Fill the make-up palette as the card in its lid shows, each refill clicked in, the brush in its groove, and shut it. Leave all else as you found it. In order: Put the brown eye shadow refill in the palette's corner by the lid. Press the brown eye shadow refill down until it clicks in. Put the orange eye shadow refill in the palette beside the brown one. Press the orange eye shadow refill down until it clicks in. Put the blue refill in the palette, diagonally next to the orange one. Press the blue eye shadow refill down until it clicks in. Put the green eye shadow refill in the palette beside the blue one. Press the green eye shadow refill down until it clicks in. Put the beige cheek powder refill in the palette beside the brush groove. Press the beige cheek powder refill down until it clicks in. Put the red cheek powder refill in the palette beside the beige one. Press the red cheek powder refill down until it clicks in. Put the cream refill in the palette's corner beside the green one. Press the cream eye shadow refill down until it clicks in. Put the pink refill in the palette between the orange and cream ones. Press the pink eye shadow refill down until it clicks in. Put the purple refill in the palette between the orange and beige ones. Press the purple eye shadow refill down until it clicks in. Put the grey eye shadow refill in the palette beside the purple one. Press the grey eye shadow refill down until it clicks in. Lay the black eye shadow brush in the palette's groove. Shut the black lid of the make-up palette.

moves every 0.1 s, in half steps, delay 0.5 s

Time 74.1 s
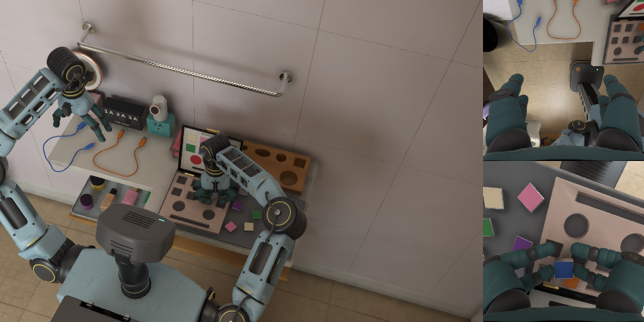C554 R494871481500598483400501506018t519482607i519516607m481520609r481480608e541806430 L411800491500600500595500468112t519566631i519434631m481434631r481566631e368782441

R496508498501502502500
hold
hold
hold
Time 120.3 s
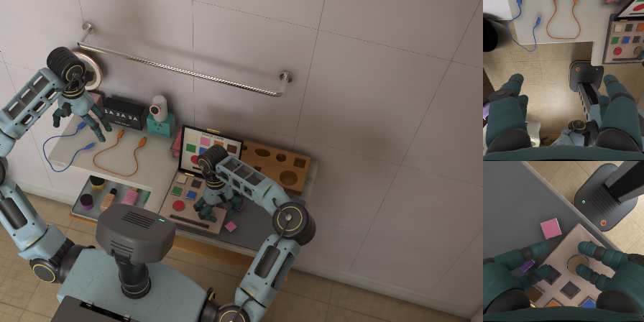C554 R510871463514596477415500447035t519474610i519526610m481525610r481475610e556805420 L412800491500600500595500468112t519566631i519434631m481434631r481566631e367782441

hold
hold
hold
hold
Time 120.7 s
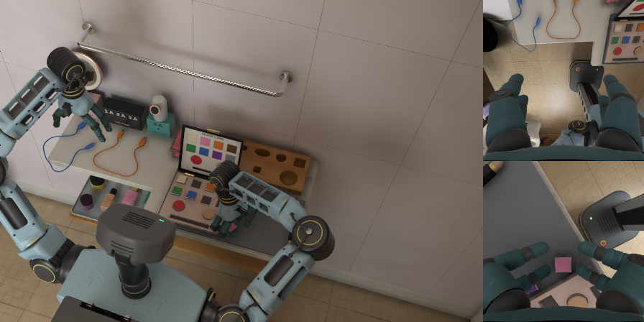C554 R518872456520596479427500431035t519474610i519526610m481525610r481475610e562806416 L412800491500600500595500468112t519566631i519434631m481434631r481566631e367782441

hold
hold
R499500498
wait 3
R499510498
R499522498
R500524497500502500500
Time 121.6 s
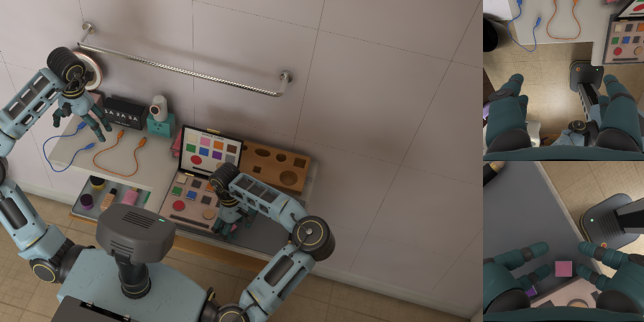C554 R518873456520596479428500431035t519474610i519526610m481525610r481475610e561806416 L411800491500600500595500468112t519566631i519434631m481434631r481566631e367782441

R502518499t500504499i500497499m500496499r500504499
R502510499
Rt500504499i500497499r500504499
Rt500504500i500495500m500496500r500505500
Rt500502499i500497498m500497498r500503499
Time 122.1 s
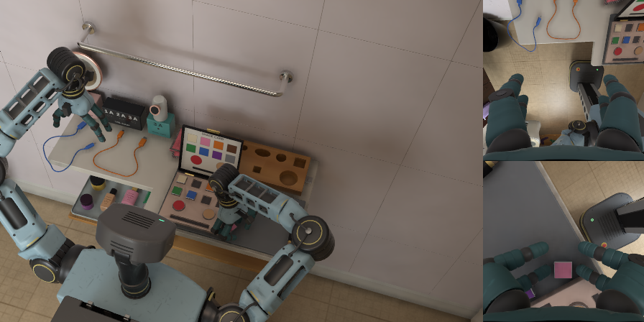C554 R518877456520596479427500431035t519475610i519526610m481525610r481475610e561807417 L411800491500600500595500468112t519566631i519434631m481434631r481566631e367782441

Rt500502499i500495498m500495498r500504498
R500496497i500497498
R500486497t500502499i500496498m500495498r500505498
R499472498i500498499r500504498
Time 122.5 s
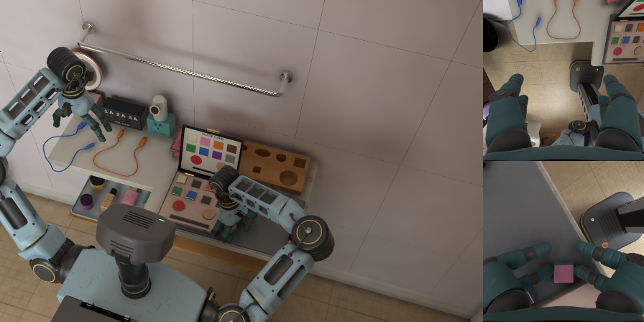C554 R518878456520596479427500432027t519479609i519522609m481521609r481479609e561808417 L412800491500600500595500468112t519566631i519434631m481434631r481566631e367782441

R492468506501506502500
R483472517501516502500e481486511
R455480544502540503500
R427488573505566504500
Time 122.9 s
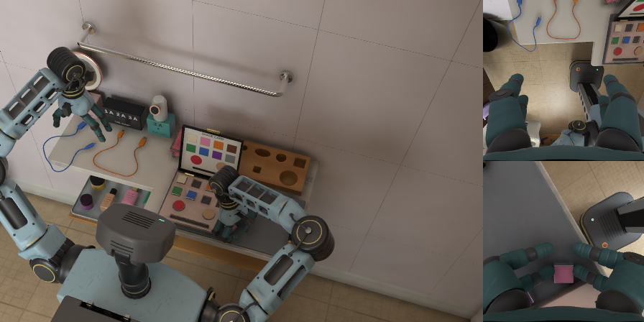C554 R518877456520596479427500432020t519481608i519518607m481520609r481480609e561808417 L412800491500600500595500468112t519566631i519434631m481434631r481566631e367782441

R397494604510592503500
R380500621512606504500
R380504621513606501500
R394508606513592501500
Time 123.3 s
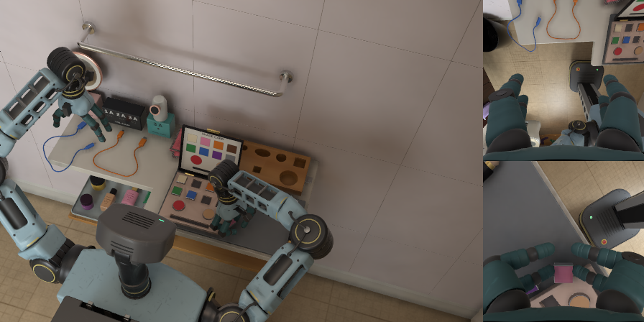C554 R515872460517596477420500440018t519482607i519517607m481520609r481480609e558805419 L412800491500600500595500468112t519566631i519434631m481434631r481566631e368782441

R426510576510566500500
R456512545508540501500
R480512521506520501500
R495508506
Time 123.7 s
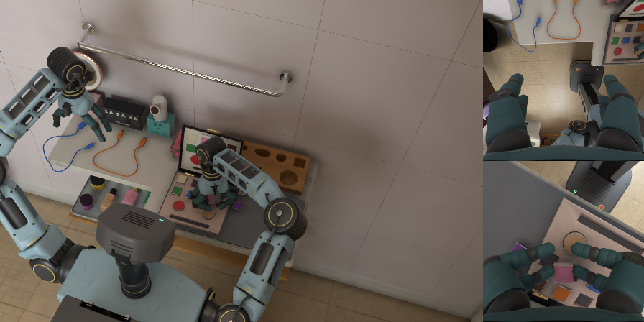C554 R495871480502597477400501496018t519482607i519517607m481520609r481480609e539808432 L411800492500600500595500468112t519566631i519434631m481434631r481566631e368782441

R500504500
hold
hold
hold
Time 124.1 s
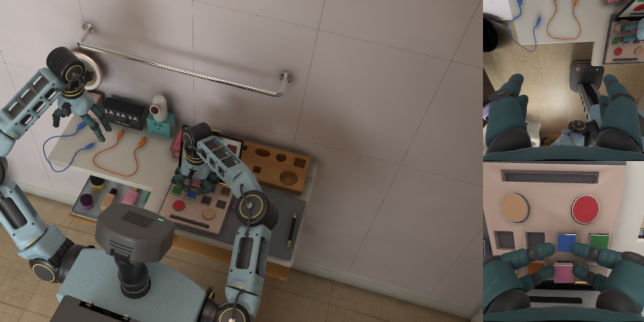C554 R484873491495598481404501527018t519482607i519517607m481520609r481480609e527812437 L411800491500600500595500468112t519566631i519434631m481434631r481566631e368782441

R500504497
R500508497500502500500
R501506494
R501502494
R501500494t500498501i500502501m500498499r500502499
Rt500495502i500506502m500502500r500498500
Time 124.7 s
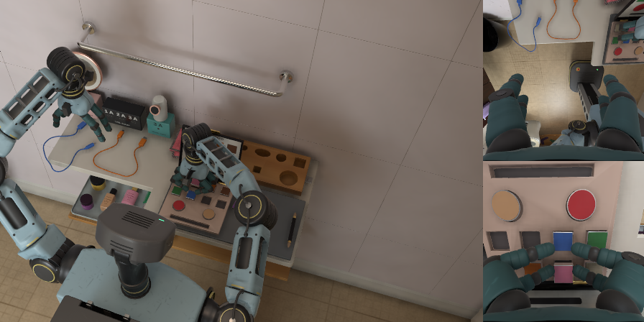C554 R484874491495598482404500528018t519482607i519517607m481520609r481480609e527813437 L411800491500600500595500468112t519566631i519434631m481434631r481566631e367782441

Rt500493502i500508503m500505501r500495501
Rt500494502i500507502m500506501r500495501
Rm500505501r500496501
Rm500505502
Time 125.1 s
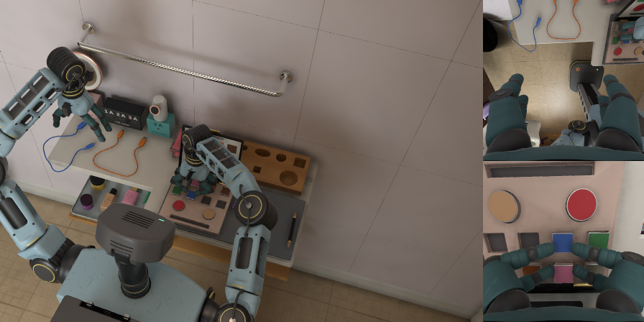C554 R484875491495598481404500529018t519482607i519517607m481520609r481480609e528813437 L411800491500600500595500468112t519566631i519434631m481434631r481566631e367782441

Rm500504501
R502498499
R503488505497500502500m500503501
R504476509492498503500t500504499i500494500m500496500r500505500
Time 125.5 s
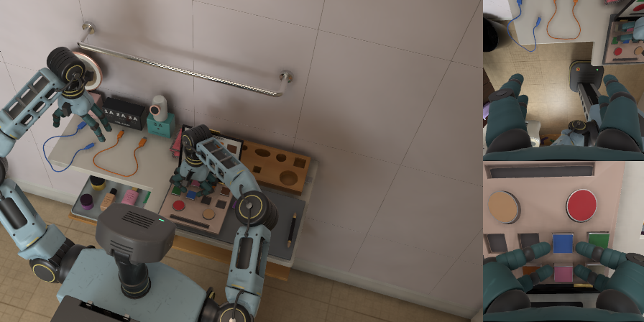C554 R484875491495598482404500529032t519475610i519524609m481524609r481476609e528813437 L411800491500600500595500468112t519566631i519434631m481434631r481566631e367782441

R504478509491498504500t500510499i500488500m500489499r500511499
R502488503491498504500t500510499r500511499
R502498499494500502500t500511499i500494499m500488499r500511499
Rt500505500i500494500m500495500r500505500
Rt500504500i500496500m500495500r500504500
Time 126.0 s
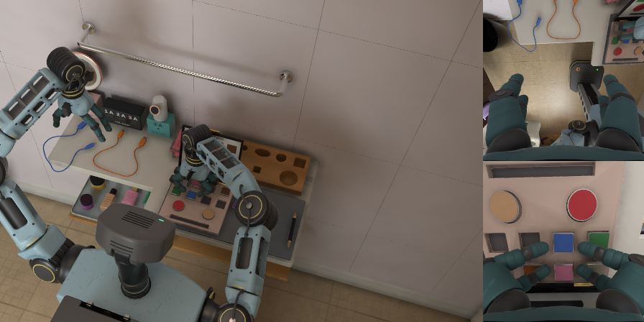C554 R484874492494598480404500529034t519475610i519525609m481526610r481475610e526813437 L411800491500600500595500468112t519566631i519434631m481434631r481566631e368782441

Rt500501499i500496498m500498498r500502498
Rt500501500i500499500m500499500r500501500
R500500497t500502499i500497498m500498498r500502499
R500514497t500501500i500499500m500499500r500501500
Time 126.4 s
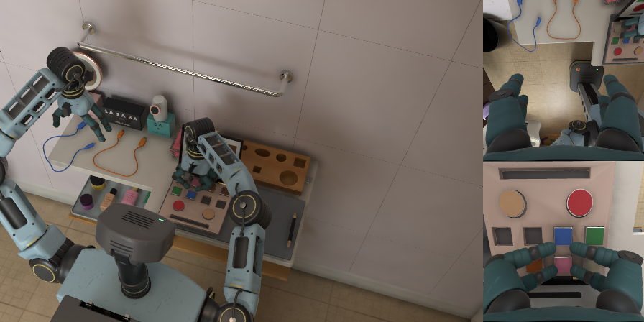C554 R484872493493597475404500528011t519487609i519515609m481514609r481486609e524815438 L411800491500600500595500468112t519566631i519434631m481434631r481566631e367782441

R500528497t500502499i500497498m500496498r500503498
R502534496t500500501i500501501m500500501r500500501
R502534496
R502530496t500499501
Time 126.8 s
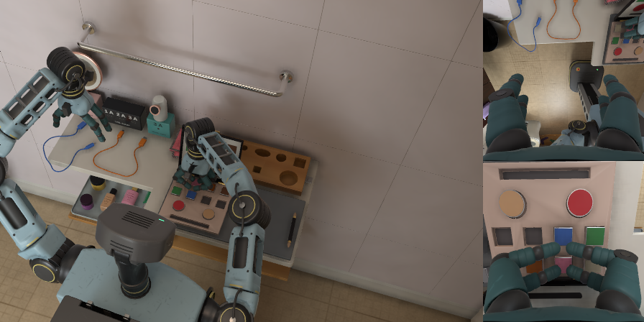C554 R484872493493597475404500528005t519489609i519511609m481511608r481489608e523815438 L411800491500600500595500468112t519566631i519434631m481434631r481566631e367782441

Rr500497505
hold
Rm500503507r500497507
R503524498r500496508
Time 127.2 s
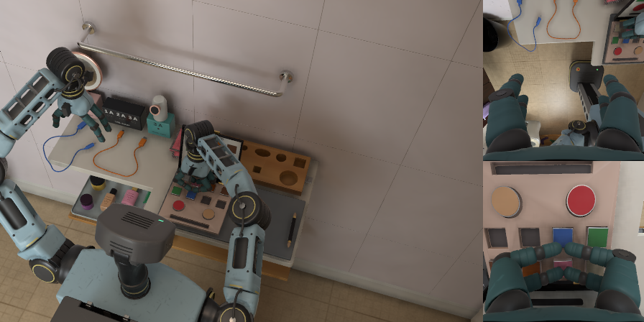C554 R484875492493597476404500528003t519490609i519510608m481508604r481492604e524816438 L411800491500600500595500468112t519566631i519434631m481434631r481566631e367782441

R503520498m500504509r500496509
R503502498r500495510
R503480498m500505510r500495510
R507466495494496502500m500506510r500494510
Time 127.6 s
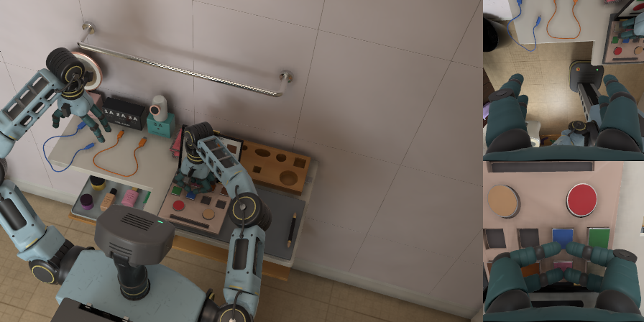C554 R484876492493597478404500528005t519490609i519510609m481508603r481492603e524816438 L411800491500600500595500468112t519566631i519434631m481434631r481566631e368782441

R511456492496490501500m500508510r500492510
R526454482498474501500m500502502r500498502
R544462472498458501500t500495500i500505500m500504497r500496497
R568474465497434500500t500485501i500515501m500512496r500488496
R589484460497414500500m500512497r500488497
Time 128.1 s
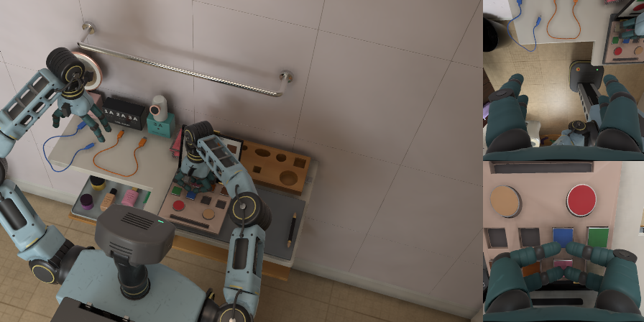C554 R484874493493597476404500528005t519490609i519510609m481509609r481491609e524815438 L411800492500600500595500468112t519566631i519434631m481434631r481566631e368782441

R606490455496398498500
R612494451496388498500r500496499e580474461
R610498455496388498500
R601500459496396498500
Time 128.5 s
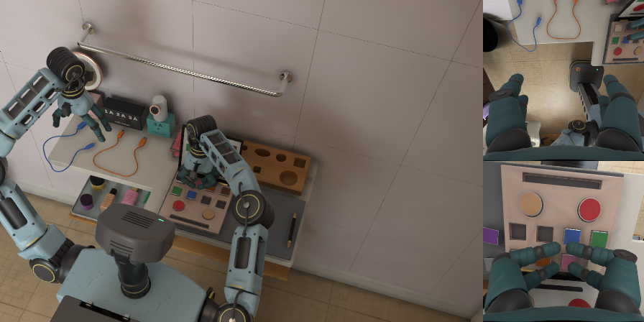C554 R490867490497597475400500509010t519487609i519513609m481515612r481485612e529811436 L411800491500600500595500468112t519566631i519434631m481434631r481566631e368782441

R583508469498414497500
R563516475498432497500
R542528483498456497500
R523536491499476498500
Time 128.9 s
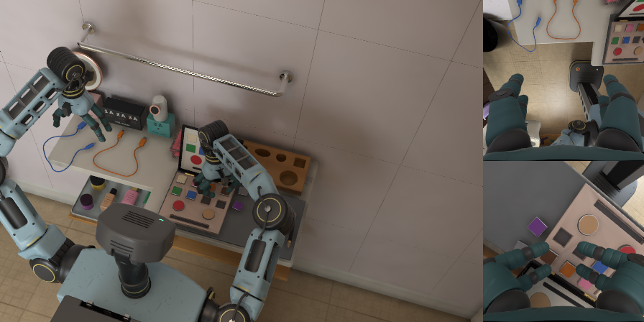C554 R509865482514596477414500448034t519475610i519525610m481526610r481475610e544806429 L411800491500600500595500468112t519566631i519434631m481434631r481566631e367782441

R511536495
R503528498
R500516497
hold
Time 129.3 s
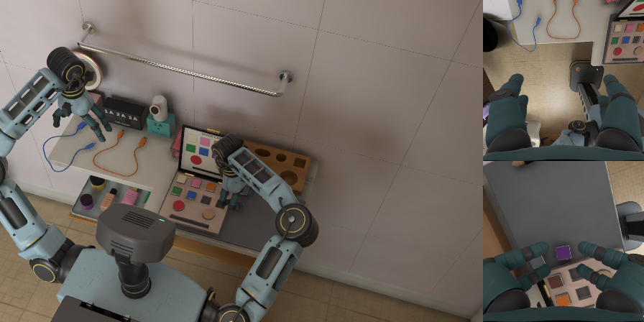C554 R523867477525596486451500413035t519475610i519525610m481526610r481474610e554806422 L412800491500600500595500468112t519566631i519434631m481434631r481566631e367782441

hold
hold
R500512497
R500522497
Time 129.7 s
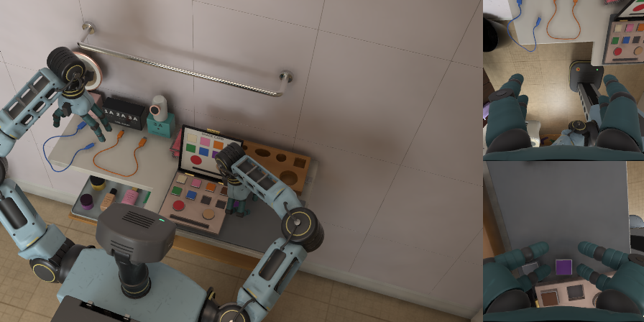C554 R525873477526596487457500410035t519475610i519525610m481526610r481474610e555808423 L411800491500600500595500468112t519566631i519434631m481434631r481566631e367782441

R500524497
R502518499t500503499i500496499m500497499r500504499
R502510499
Rt500503499m500497499
Rt500505499i500495499m500496499r500505499
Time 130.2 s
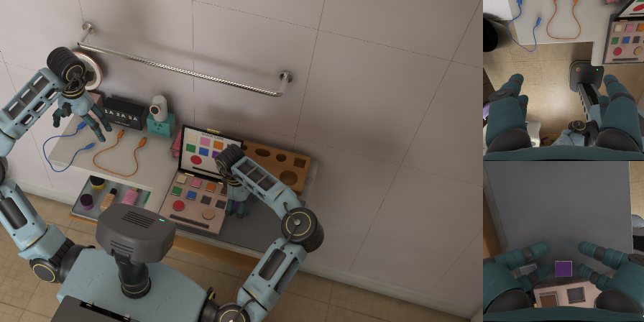C554 R525874477526596487457500410035t519475610i519525610m481526610r481474610e556809423 L411800491500600500595500468112t519566631i519434631m481434631r481566631e367782441

Rt500501499i500498499m500498499r500502499
Rt500503499i500496498m500495498r500505498
Rt500502499i500496498m500495498r500504498
Rm500495498r500504498
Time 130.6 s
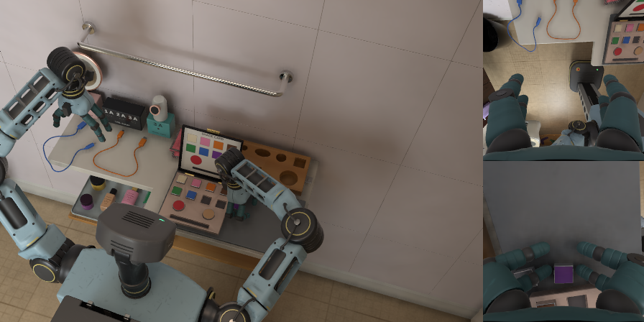C554 R525878477526596487457500410029t519477609i519523609m481524610r481477610e556810423 L411800491500600500595500468112t519566631i519434631m481434631r481566631e367782441

R500496497t500502499r500504498
R498484497500502500500
R493472497500508500500
R481468497501524502500
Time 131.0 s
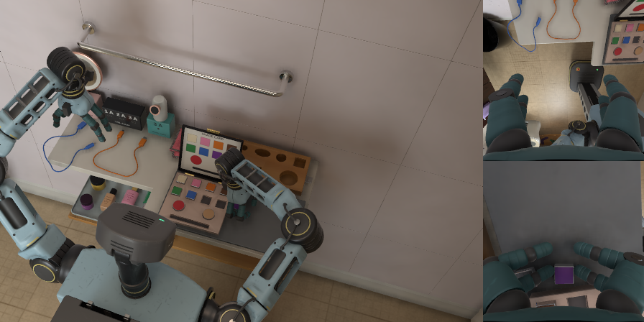C554 R525878477526596487457500410023t519480608i519519608m481521609r481480609e556810423 L411800491500600500595500468112t519566631i519434631m481434631r481566631e367782441

R467472494502544503500t500499501i500502502m500498500r500501500
R449480494503566505500t500499502
R435488494505586504500m500497501r500502501e469494519
R422496496506602505500m500496500e465492520
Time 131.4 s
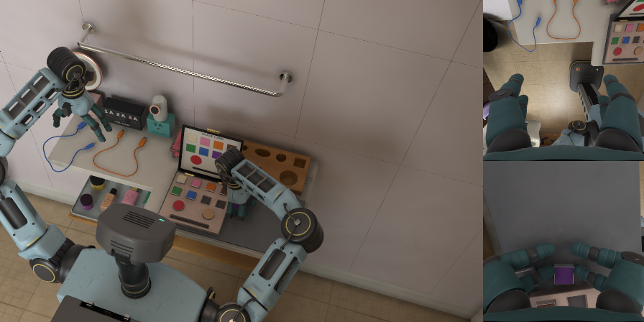C554 R525876477526596487456500410018t519482607i519516607m481520609r481480609e555809423 L412800491500600500595500468112t519566631i519434631m481434631r481566631e367782441

R413498498508610504500e468494517
R412500500508610504500r500504499
R415500501507604503500m500496498r500504498
R431502502507586503500
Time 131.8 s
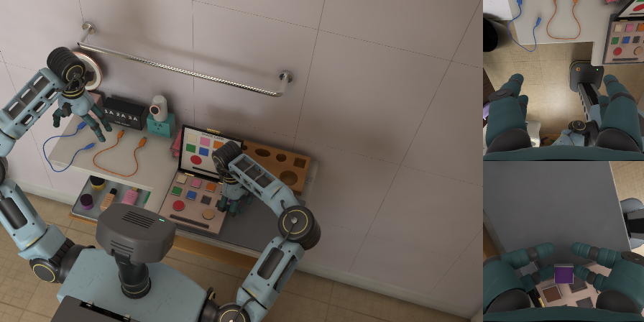C554 R518872476520596482431500427020t519482609i519518608m481521609r481480609e552808425 L411800491500600500595500468112t519566631i519434631m481434631r481566631e367782441

R446504503506568501500r500505497
R467508501504544502500m500496497
R481512501503524500500m500495497r500505497
R493512500501510502500r500505497
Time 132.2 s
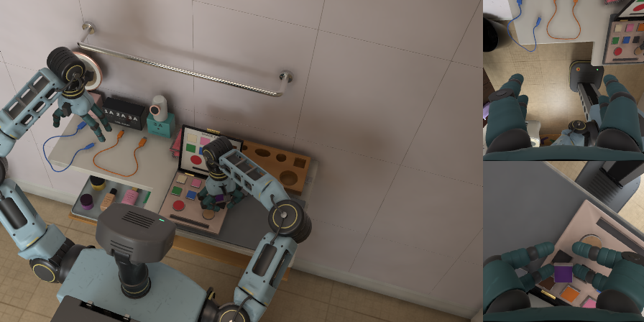C554 R502871476504598478401501486020t519481609i519518609m481520611r481479611e546807428 L411800491500600500595500468112t519566631i519434631m481434631r481566631e367782441

R499508498m500495497r500506496
hold
Rm500494496
hold
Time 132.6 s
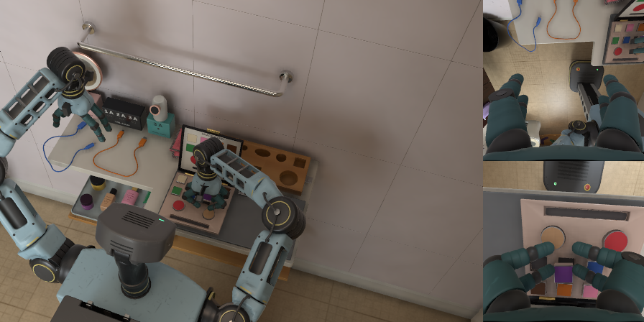C554 R493873477496598481403501525020t519481609i519518609m481520610r481480610e544806429 L411800491500600500595500468112t519566631i519434631m481434631r481566631e367782441

hold
Rm500494496r500506496
hold
R500502497r500507496
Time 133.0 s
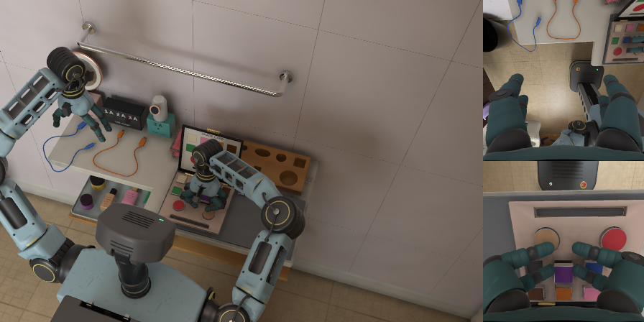C554 R492874477495598481404500528020t519481609i519518609m481520610r481480610e544807429 L411800491500600500595500468112t519566631i519434631m481434631r481566631e367782441

R500506497m500493496
R500506497
R501504494
Rt500493501i500508501m500500498r500500498
Rm500502498r500499498
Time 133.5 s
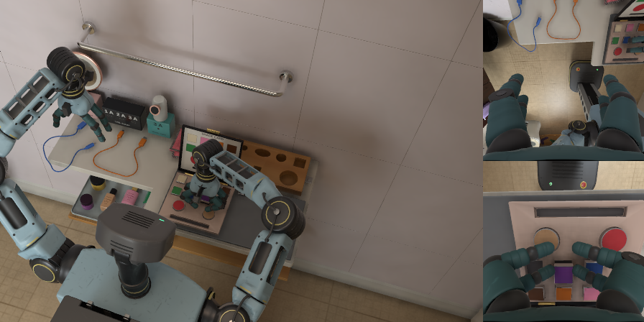C554 R492874477495598481404500528020t519481609i519518609m481520609r481480609e544807429 L411800491500600500595500468112t519566631i519434631m481434631r481566631e367782441

Rm500502498r500498498
Rm500503499r500498499
Ri500501500r500497500
Rm500503502r500497502
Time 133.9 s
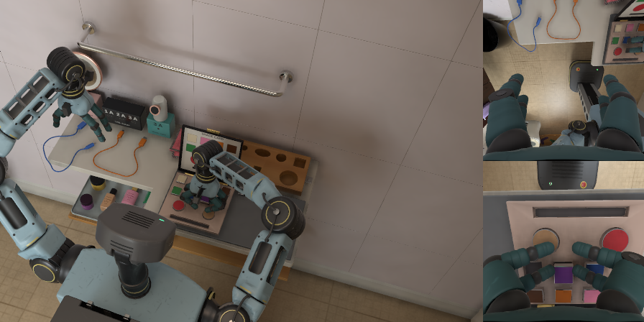C554 R492875477495598481404500528021t519481609i519518609m481520609r481480609e544807429 L411800491500600500595500468112t519566631i519434631m481434631r481566631e367782441

R501492502498500501500r500497502
R503482508494500502500m500502502
R504478509491500504500t500510499i500489499m500488500r500512500
R503486505490500502500m500488500r500512500
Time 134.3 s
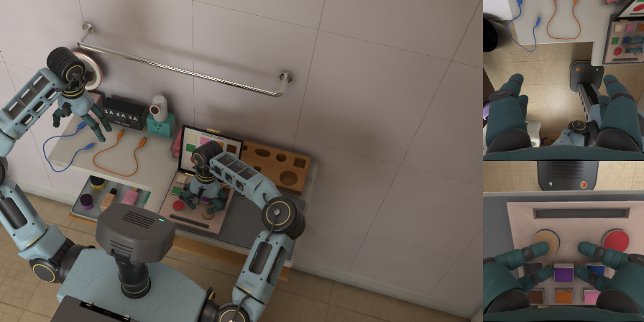C554 R492875476495598481404500528035t519475610i519525610m481523608r481478608e544807429 L411800491500600500595500468112t519566631i519434631m481434631r481566631e367782441

R501494502t500511499i500488500m500487500r500512500
Rt500502499i500498499m500498499r500502499
Rt500504498i500496497m500496497r500504497
Rt500501499i500499499m500499499r500501499
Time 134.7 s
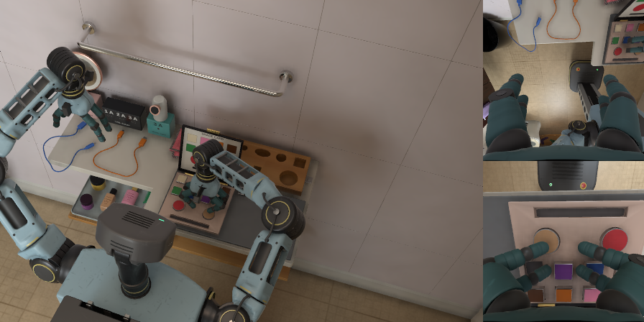C554 R492873477494598479404500528034t519475610i519525610m481525609r481475609e543807430 L411800491500600500595500468112t519566631i519434631m481434631r481566631e367782441

Rt500503499i500496498m500496498r500504498
Ri500496499m500496499r500504499
Rt500500501i500500501m500500501r500500501
R502502496t500500501i500501501m500500501r500500501
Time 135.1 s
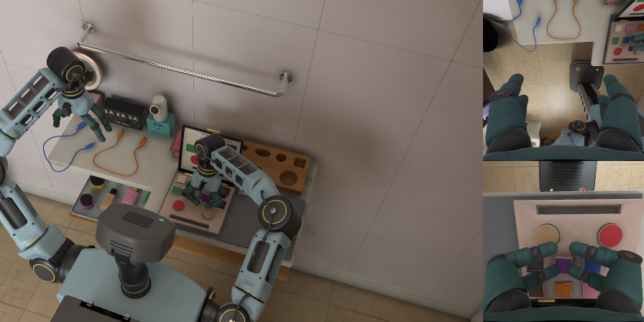C554 R492872478493597475404500528013t519485609i519515609m481513609r481486609e542808431 L411800491500600500595500468112t519566631i519434631m481434631r481566631e367782441

R502514496t500501501i500500502m500501502r500499502
R503528498t500501500i500499500m500499500r500501500
R502534499t500502498i500496498m500496498r500504498
R502536499t500501500i500499500m500500501r500500501
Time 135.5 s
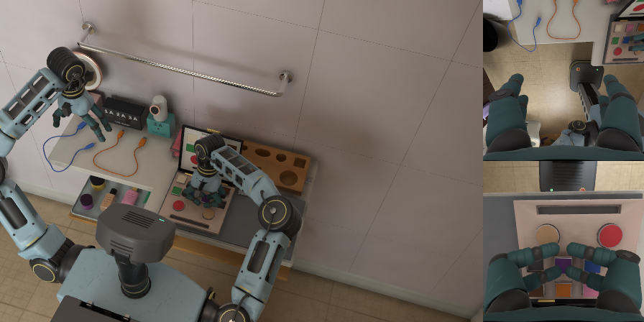C554 R492872478493597475404500528007t519488608i519511607m481510607r481490607e542808431 L411800491500600500595500468112t519566631i519434631m481434631r481566631e367782441

R500532497t500502499i500498499m500500502r500500502
hold
Rm500501505
R503522498494500502500
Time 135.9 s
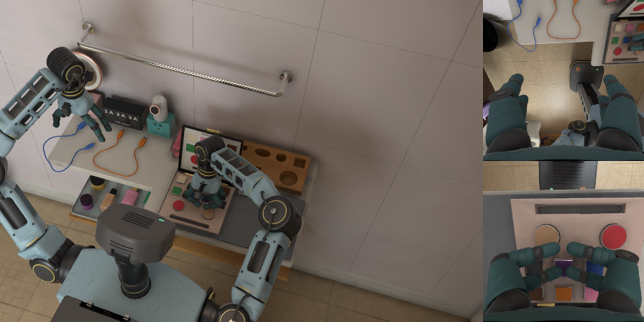C554 R492875478493597476404500528006t519489608i519511608m481507605r481493605e542809431 L411800491500600500595500468112t519566631i519434631m481434631r481566631e367782441

hold
hold
R503524498
hold
